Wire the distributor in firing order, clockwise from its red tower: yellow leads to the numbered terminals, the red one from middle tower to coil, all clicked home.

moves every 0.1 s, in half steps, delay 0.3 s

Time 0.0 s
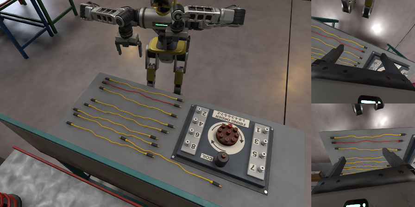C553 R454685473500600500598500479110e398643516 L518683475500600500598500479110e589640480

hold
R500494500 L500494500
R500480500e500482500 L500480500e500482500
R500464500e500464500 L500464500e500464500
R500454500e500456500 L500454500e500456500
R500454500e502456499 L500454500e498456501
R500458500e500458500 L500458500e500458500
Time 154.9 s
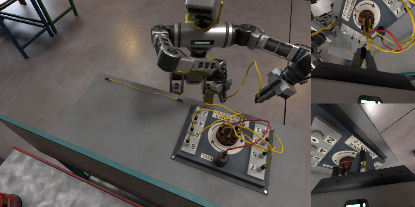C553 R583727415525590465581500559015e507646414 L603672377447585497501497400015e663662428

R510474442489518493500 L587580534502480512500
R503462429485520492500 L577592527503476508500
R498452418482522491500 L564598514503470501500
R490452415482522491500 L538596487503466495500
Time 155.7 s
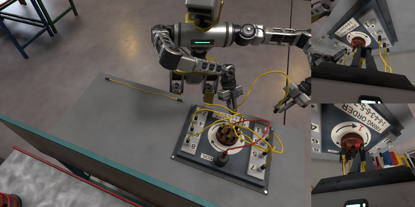C553 R584714385520578441595500532015e507643415 L630710380447582477539500408015e680666463

R499522496 L498540494
R498512501 L500518500
R501504502
hold
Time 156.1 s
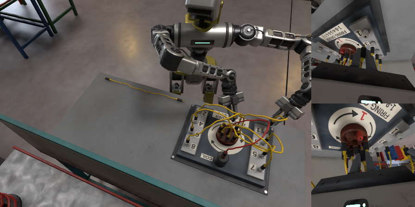C553 R584718382519576438595500530015e508645414 L630721376452584476545500411015e678669459

hold
hold
R500514500 L500512500499498503500
R499526498500502500500 L500524500499498504500
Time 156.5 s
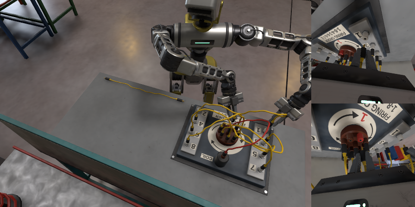C553 R584719382519576438595500530015e509646414 L630722377452584476545500411015e678670459

R499528498 L502528499
R500526500 L500524500
R501522502 L498520501
R500518500 L500518500
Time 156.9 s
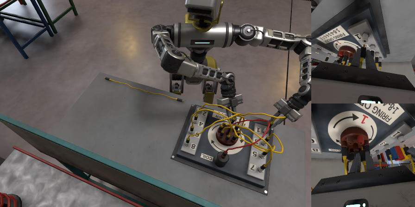C553 R584724382518576438596500529015e509649413 L630727376450583475546501411015e678670459

R498512501 L500512500
hold
R500508500503500501500 L500506500
hold
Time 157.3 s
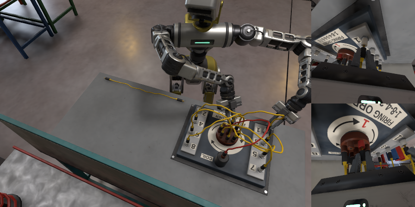C553 R584726382519576437596500529015e510651413 L630729376450583474546500411015e678671458

R500508500 L500508500
R500518500e504504501 L500516500
R500528500 L500528500
R500532500 L500534500
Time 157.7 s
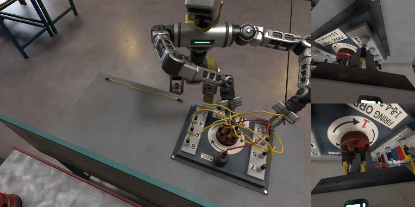C553 R584727382518576438596500529015e510651413 L630730376450583474546500411015e678671458

R500536500e498534494 L500534500
R500538500e494536494 L500536500
Re494530496
R500520500 L500518500
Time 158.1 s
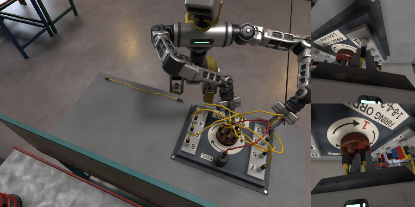C553 R584729382519574436596501529015e511654413 L630732377449582473546500411015e678671458

R500508500 L500506500
R500502500 L500500500
R500498500 L500496500
R500496500 L500494500
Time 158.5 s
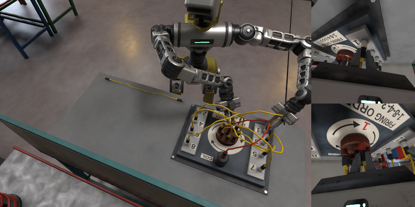C553 R584729382519575437596501529015e509656412 L630732376449582474546501411015e678672458

hold
hold
R500498500500500500510 L500498500500500500510
R500500500500500500506 L500500500500500500506
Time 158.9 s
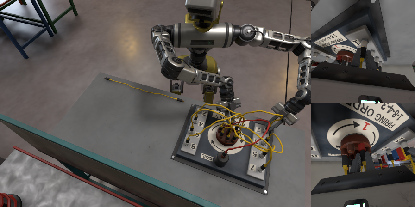C553 R584729382518577438596500529015e509655412 L630732376450583475546501411015e678672458

hold
L500498500
R498502507 L505488503
R494498519 L515474508
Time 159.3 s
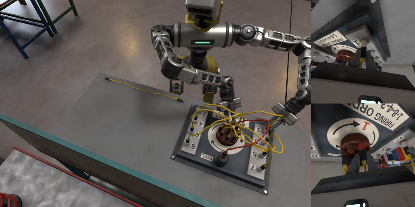C553 R584729382518577438596500529021e509655412 L630732376450583475546501411015e678672458

R486488541503506501500 L529450516
R480480560507514502500e499480503 L535438522
R473466575511528502500e508472506 L531436523
R466452587518542502500e513470508 L522442520
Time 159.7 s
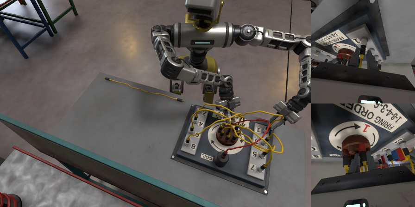C553 R582727389516578439597500526021e509654412 L634724379450583475546501411021e679669461

R460442594523550501500 L512454517
R456438593525556500500 L505462515501500502500
R451436593528558497500 L498468513
R451436591530558494500 L494470513
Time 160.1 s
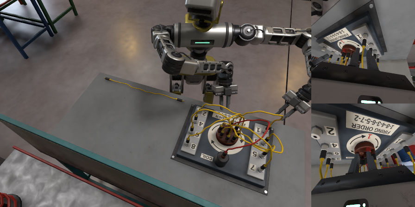C553 R574716408498586449600499494021e510648414 L638712383450583475546501411021e680664467

R445434586533556491500e461460505 L488470515499502503500
R437434583535550486500e437452507 L482470517
R431434576537542479500 L474468517
R423438566540532474500 L468468517
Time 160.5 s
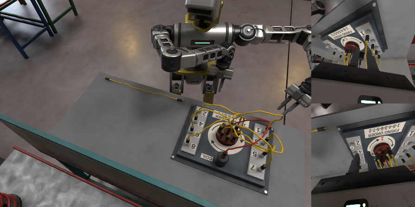C553 R563701427487596474589500454021e505643414 L637705386449582475545501411021e681662470

R414450544545510470500 L458466520
R407464523549490469500 L451466523499500503500
R403486506547476471500 L446468522500500500500
R403508499544466474500 L444472521
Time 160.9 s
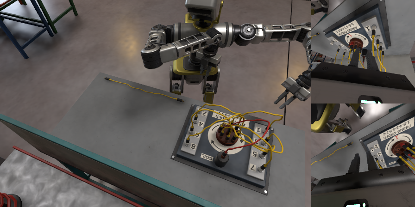C553 R548690439501600501580499440021e479644415 L630699390448582475545501411021e681661472

R401532502540464480500 L443478519501500497500
R399548507533466487500 L444480517501500497500
R399562520527472491500 L448482514503500497500
R400570530521478493500 L452486514503498495500
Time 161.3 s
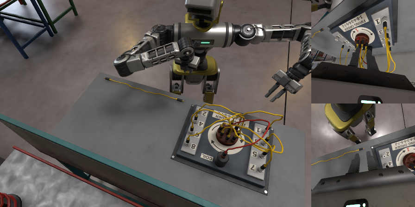C553 R526691440516592535591500459021e449664427 L618693395449582475546501411021e681661470

R402574535516484497500 L454490514503498495500
R404574541512488498500 L455490511503500495500
R407572544510488499500 L458492508503500495500
R408570546508490499500 L459494510503500495500e489502455
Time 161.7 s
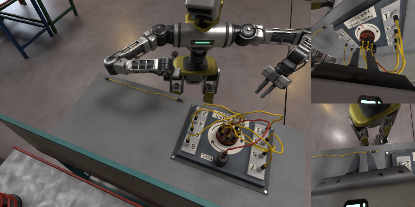C553 R504706445514584552597500475021e433675447 L607689398453585475547501412021e679664462

R408570546506490500500 L459494510503500495500
R407568549506488498500 L459494510503500497500
R407566549504486499500 L457496510503500497500
R405564549504484501500 L455496511503498495500
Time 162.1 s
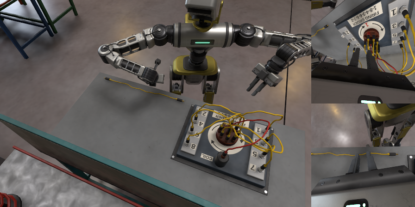C553 R483722456510580559598500483021e423673470 L597688400456587477547500412021e676666451

R402558552504480501500 L453496512503498495500
R398552554504474501500 L451498512503500495500
R394542555504466501500 L448498514503500495500
R392532554504458501500 L442498516503498495500
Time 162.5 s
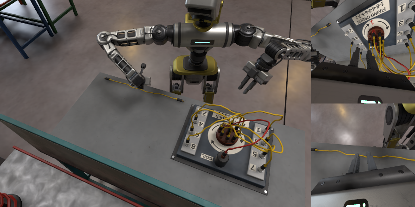C553 R459737469502577563600500497021e421666487 L586687403460589479548501412021e671667439

R390520554507450502500 L436498517e445486438
R390508554508442504500 L431498519501498497500e443480439
R393496551508436504500 L427500523e433484440
R396486548506432504503 L424502524500498500512
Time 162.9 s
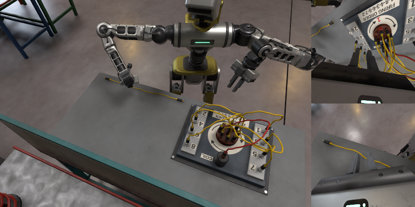C553 R438744480483574565597500525021e422658495 L575686406463591480549500413021e660666426

R400480547506430504500 L416506526499498503500
R407478544506432504503 L408510529497498505519
R422484537504440505500e527442525 L397526527495498510500
R438492529502452506503e521462518 L390542518494498513513
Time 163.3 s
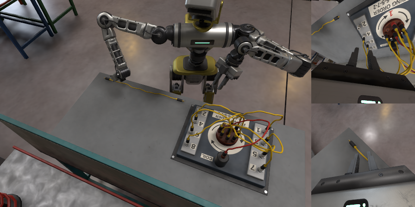C553 R412741492447570549568500573027e426645503 L555687412463591479550500414045e644662413

R460504518501468504500 L394562506492498513500
R478514510501482502503 L407576494492496513512
R491518503 L427578485494496513500
R496516501501498502503 L445572481495498510513
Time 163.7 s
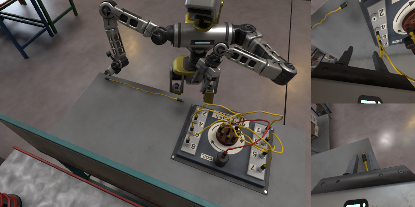C553 R400740498433567531541500591033e430636506 L531698415456586473552500415071e623666404

R500510500 L464554482496500506500
R500506500 L482534485497500503500
L495516491
L499506498
